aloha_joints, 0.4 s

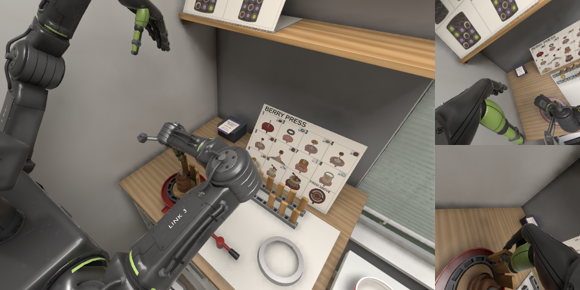R joints 111 15 -111 100 74 -52 63, 494 46 1034, -1 -4 -100, 86 52 -3, 0, tips 16 34 124, 17 55 125, 7 45 63, -11 43 56, -22 42 51. L joints 137 3 -86 29 96 -113 33, 499 94 1439, -22 -3 -97, -97 -9 23, 96, tips 15 12 123, 21 -106 124, 4 -106 125, -13 -107 122, -28 -104 102. Torso joints 458. Base. Camera 107 -417 1651, 58 43 -69, 58 -81 -2
[2.390, 0.051, -1.501, 0.503, 1.669, -1.973, 0.569, 1.00, 0.015, 0.012, 0.123, 0.021, -0.106, 0.124, 0.004, -0.106, 0.125, -0.013, -0.107, 0.122, -0.028, -0.104, 0.102, 1.930, 0.260, -1.945, 1.738, 1.292, -0.914, 1.094, 0.00, 0.016, 0.034, 0.124, 0.017, 0.055, 0.125, 0.007, 0.045, 0.063, -0.011, 0.043, 0.056, -0.022, 0.042, 0.051, 0.458, 0.000, 0.000, 0.000]

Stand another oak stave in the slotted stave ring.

[2.390, 0.051, -1.501, 0.504, 1.669, -1.973, 0.569, 1.00, 0.015, 0.012, 0.123, 0.021, -0.106, 0.124, 0.004, -0.106, 0.125, -0.013, -0.107, 0.122, -0.028, -0.104, 0.102, 1.916, 0.290, -1.960, 1.803, 1.181, -0.915, 1.240, 0.00, 0.017, 0.045, 0.121, 0.018, 0.045, 0.122, 0.007, 0.045, 0.062, -0.011, 0.044, 0.055, -0.022, 0.041, 0.051, 0.458, 0.000, 0.000, 0.000]
